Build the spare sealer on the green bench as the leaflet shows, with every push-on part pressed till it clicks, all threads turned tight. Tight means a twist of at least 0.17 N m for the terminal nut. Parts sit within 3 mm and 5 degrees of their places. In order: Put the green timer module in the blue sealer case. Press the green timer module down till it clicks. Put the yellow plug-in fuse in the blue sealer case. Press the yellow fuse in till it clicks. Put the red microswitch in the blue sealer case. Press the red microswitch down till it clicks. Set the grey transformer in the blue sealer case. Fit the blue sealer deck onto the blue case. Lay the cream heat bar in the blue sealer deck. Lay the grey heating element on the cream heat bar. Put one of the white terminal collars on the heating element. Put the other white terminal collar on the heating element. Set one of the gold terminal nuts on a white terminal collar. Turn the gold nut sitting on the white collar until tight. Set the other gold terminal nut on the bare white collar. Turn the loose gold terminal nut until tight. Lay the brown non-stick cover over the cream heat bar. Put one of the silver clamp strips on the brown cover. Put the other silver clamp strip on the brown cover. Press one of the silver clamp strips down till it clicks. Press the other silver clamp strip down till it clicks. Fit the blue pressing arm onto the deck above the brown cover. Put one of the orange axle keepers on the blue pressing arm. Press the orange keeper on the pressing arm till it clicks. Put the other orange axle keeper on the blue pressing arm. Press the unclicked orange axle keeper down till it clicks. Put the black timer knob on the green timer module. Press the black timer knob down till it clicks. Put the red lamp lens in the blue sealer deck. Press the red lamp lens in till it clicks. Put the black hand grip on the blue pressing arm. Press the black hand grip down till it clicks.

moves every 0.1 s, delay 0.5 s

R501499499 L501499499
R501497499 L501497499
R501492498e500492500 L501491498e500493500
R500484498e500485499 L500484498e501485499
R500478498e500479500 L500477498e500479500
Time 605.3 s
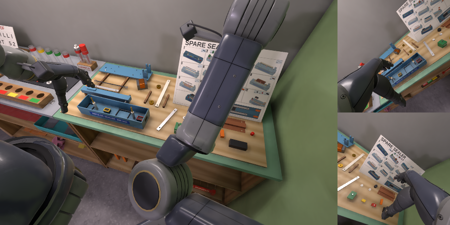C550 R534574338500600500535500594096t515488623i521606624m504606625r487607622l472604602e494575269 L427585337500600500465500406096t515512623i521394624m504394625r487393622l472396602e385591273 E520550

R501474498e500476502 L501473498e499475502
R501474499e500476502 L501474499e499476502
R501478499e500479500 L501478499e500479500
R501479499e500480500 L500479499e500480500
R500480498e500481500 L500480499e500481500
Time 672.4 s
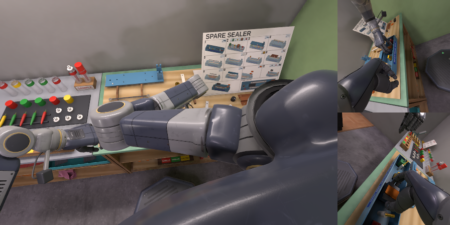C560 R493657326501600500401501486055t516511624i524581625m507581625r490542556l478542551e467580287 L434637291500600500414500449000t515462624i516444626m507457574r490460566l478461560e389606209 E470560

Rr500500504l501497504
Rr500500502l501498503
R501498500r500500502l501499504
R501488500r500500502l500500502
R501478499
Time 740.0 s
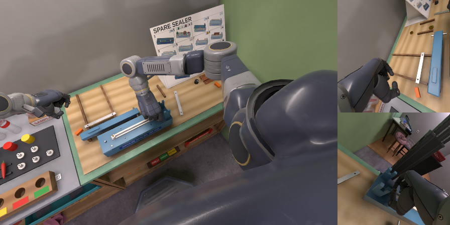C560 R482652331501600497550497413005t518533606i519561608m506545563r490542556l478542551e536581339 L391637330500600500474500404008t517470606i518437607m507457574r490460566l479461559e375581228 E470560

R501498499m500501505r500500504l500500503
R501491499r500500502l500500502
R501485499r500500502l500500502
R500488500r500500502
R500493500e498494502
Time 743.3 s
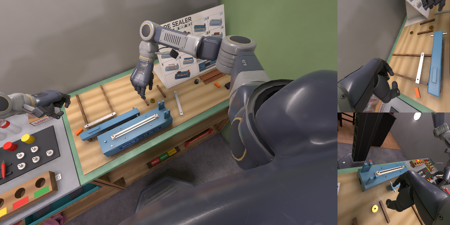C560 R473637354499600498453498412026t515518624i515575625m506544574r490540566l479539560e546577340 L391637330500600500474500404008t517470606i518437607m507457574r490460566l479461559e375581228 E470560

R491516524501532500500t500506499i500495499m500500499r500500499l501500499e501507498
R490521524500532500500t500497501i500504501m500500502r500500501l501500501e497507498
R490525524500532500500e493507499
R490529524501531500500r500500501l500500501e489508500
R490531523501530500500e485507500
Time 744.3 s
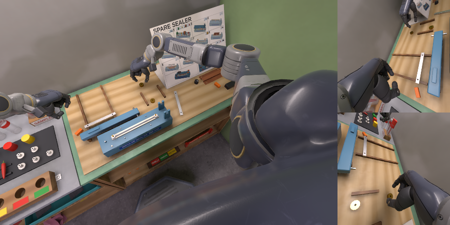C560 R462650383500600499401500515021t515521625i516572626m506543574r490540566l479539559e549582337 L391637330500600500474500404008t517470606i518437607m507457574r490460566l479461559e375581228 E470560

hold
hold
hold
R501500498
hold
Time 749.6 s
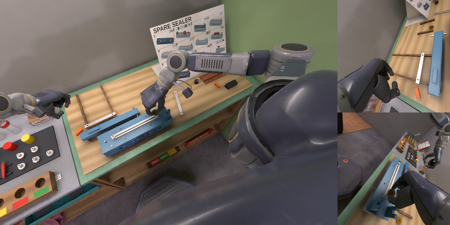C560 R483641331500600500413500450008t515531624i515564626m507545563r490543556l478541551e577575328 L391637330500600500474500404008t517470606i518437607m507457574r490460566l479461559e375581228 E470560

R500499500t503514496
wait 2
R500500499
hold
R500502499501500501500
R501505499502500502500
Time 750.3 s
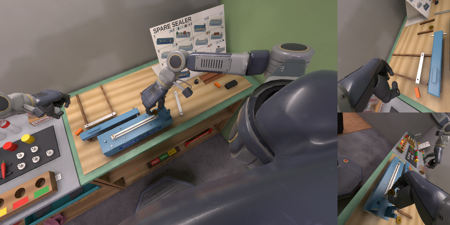C560 R483640331500600500413500450009t515530624i515564626m507545563r490543556l478541551e577575328 L391637330500600500474500404008t517470606i518437607m507457574r490460566l479461559e375581228 E470560

R502506499502500502500
R501506499
R500506499
R500506499
R501504499
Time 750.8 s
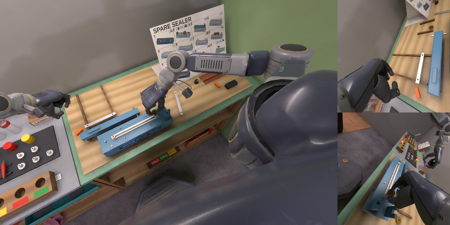C560 R482641331499600501413500450009t516530624i515564626m507545563r490543556l478541551e577575328 L391637330500600500474500404008t517470606i518437607m507457574r490460566l479461559e375581228 E470560

R501502499
R500500499
hold
hold
Rt501507498i501493498
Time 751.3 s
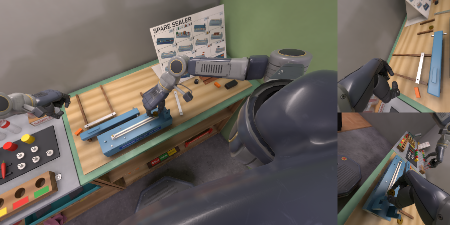C560 R483645331498600502413499450009t516530624i515563626m507545563r490543556l478541551e578578327 L391637330500600500474500404008t517470606i518437607m507457574r490460566l479461559e375581228 E470560

Rt499500500i500499500
Rt500498500i500502500
Rt500498500i500503500
Rt500497500i500504500
Rt500497500i500504500
Rm500500501r500499501l500500501
Rm500499505r500498504l500500503
Rm500498507l500499503
Rm500498508r500499506l501498505
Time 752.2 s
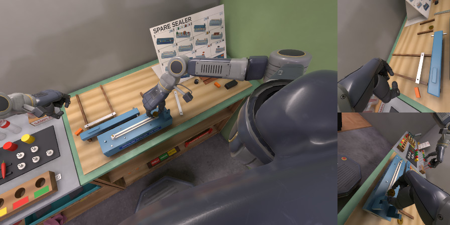C560 R483645331498600502413499450013t516527624i515566626m507545563r490543556l478541551e577578327 L391637330500600500474500404008t517470606i518437607m507457574r490460566l479461559e375581228 E470560

Rm500500505l501499503
Rm500501504l500500503
R500497499i500499500m500500502r500500502l500500502
R500494499499500499500m500500502r500500502
R500492499r500500502
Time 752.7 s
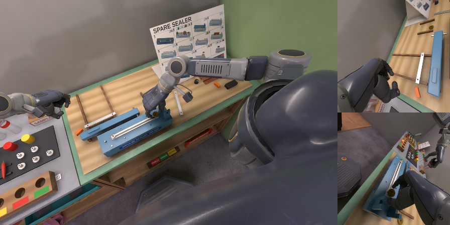C560 R483645331498600502413499450016t515525624i515569626m507543568r490541559l478541554e577578327 L391637330500600500474500404008t517470606i518437607m507457574r490460566l479461559e375581228 E470560

R500491499499500499500r500500502l501500501
R500493499499500499500
Rr500499501l501500501
R500499499
Rl500499501
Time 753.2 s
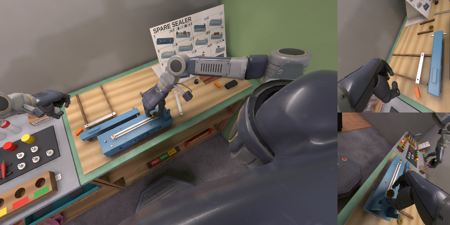C560 R482644331499600501413499450016t515525624i515569626m507543573r490541564l478540558e577577327 L391637330500600500474500404008t517470606i518437607m507457574r490460566l479461559e375581228 E470560

hold
Rt499508500i500494500
Rt499510500
Rt499505500i500493500
Rt500505500i500493500
Rt501503499i501495499
Rt501508498i501491497m500501498r500501498l501501498
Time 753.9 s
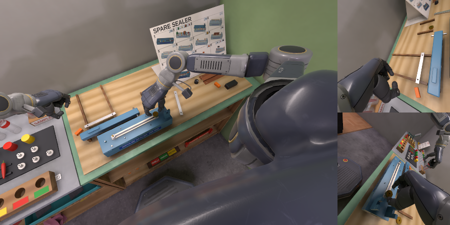C560 R482642331500600500413500450016t515525624i515569626m507543574r490540566l478539560e577576328 L391637330500600500474500404008t517470606i518437607m507457574r490460566l479461559e375581228 E470560

Rt500501500i500499500m500501500r500501500l501500500
hold
Rr500500501
Ri500501500
hold
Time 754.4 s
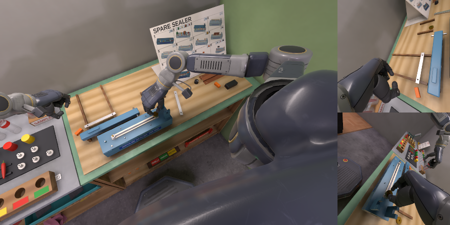C560 R482642331500600500413500450001t515535624i516558625m507543574r490540566l478539560e577576328 L391637330500600500474500404008t517470606i518437607m507457574r490460566l479461559e375581228 E470560

hold
R501500499500493500500e493498505
R501500499500480500500
R500499499500466500500
R500499499500454500500e459498521
R500500499500448500500
R500500499501447500500e449492519
R501499499501447500500
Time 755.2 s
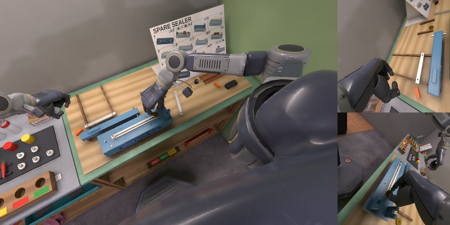C560 R482642331500600500418500443001t515535624i516558625m507544574r490541566l479539560e576576329 L391637330500600500474500404008t517470606i518437607m507457574r490460566l479461559e375581228 E470560

R501499499500446500500e449490511
R501499499500446499500
R501499500501446499500e456487504
R501500500500447500500
R501500499500447500500e468485500
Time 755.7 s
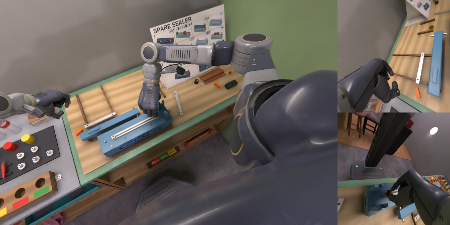C560 R483642331499600500493500400001t515535624i516558625m507544574r490541566l479539560e555574338 L391637330500600500474500404008t517470606i518437607m507457574r490460566l479461559e375581228 E470560

R501500499500451500500e473477500
R501501500500460500500e478477499 Le500498502
R501503499500473500500
R501506499500488500500
R501506499500506500500
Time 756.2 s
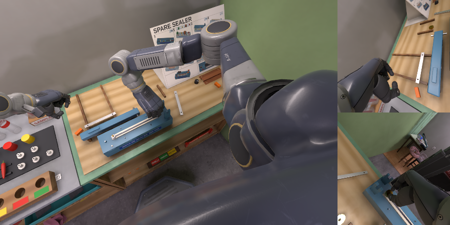C560 R483642331500600500582500442001t515535624i516558625m507544574r490541566l479539560e532568342 L391637330500600500474500404008t517470606i518437607m507457574r490460566l479461559e375581228 E470560

R501503499500522500500e504508500
R501503499500537501500
R500503500500550501500e521513502
R501503500500557501500t501500500
R501503500500559501500t502500500e538516500
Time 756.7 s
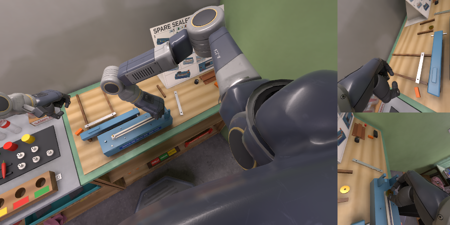C560 R483643331500600500600500490001t515535624i516558625m507544574r490541566l479539560e522561342 L391637330500600500474500404008t517470606i518437607m507457574r490460566l479461559e375580228 E470560

R501503499500560500500i499502501
R501503500500560500500
R500503500500559501500i499503501e553516489
R501503500500559501500
R501503500500560501500i499504501e555508480
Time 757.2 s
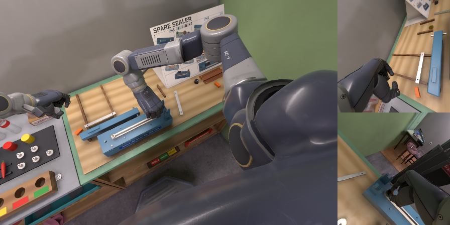C560 R483643331500600501561500421000t514535624i516557625m507544574r490541566l479539560e532566343 L391637330500600500474500404008t517470606i518437607m507457574r490460566l479461559e375580229 E470560

R501503501500560500500
R501503501499556500500i499505501e544498478
R501503500499549501500
R502504500500544500500e523484489
R502504500500540500500
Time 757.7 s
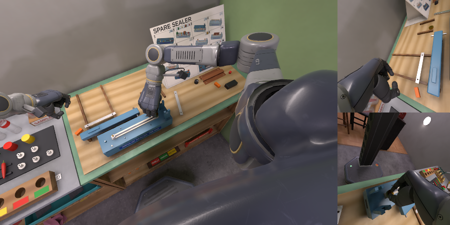C560 R482643331500600501458501409000t515535624i516557625m507544574r490541566l479539560e558573338 L391637330500600500474500404008t517470606i518437607m507457574r490460566l479461559e375580229 E470560

R502504500500535500500e511492494
R502504499499532500500t500499501e511521486
R501504499499533500500i499504502e511541480
R501504499499537500500e506553475
R501504500500541500500
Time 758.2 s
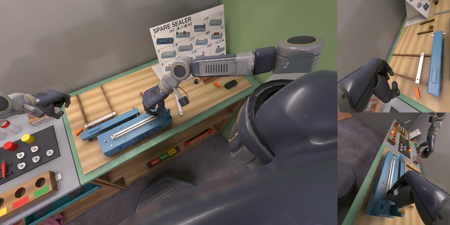C560 R482643332501600501402501479000t516536624i516558625m507544574r490541566l479539560e579569329 L391637330500600500474500404008t517470606i518437607m507457574r490460566l479461559e375580229 E470560

R501504500500545499500
R501504501499551499500i499505500
R501504501499554500500
R501504500500548500500e454545486
R501503500500536500500t500499500e461529491
